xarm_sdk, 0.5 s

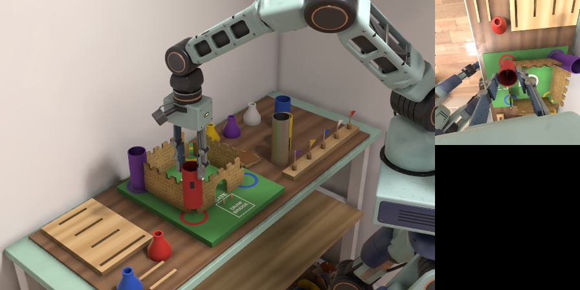R 525 104 180, 0 0 -100, 97 -24 0, 46. Base. Camera 96 1203 986, 26 -80 -54, -95 -30 -2
arm.set_servo_cartesian([525.4, 104.1, 180.5, 179.9, 0.1, 76.1])
arm.set_gripper_position(282)
base.move(0.0, 0.0, 0.0)

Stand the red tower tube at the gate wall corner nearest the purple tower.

arm.set_servo_cartesian([525.3, 103.3, 168.6, 179.8, 0.2, 76.1])
arm.set_gripper_position(266)
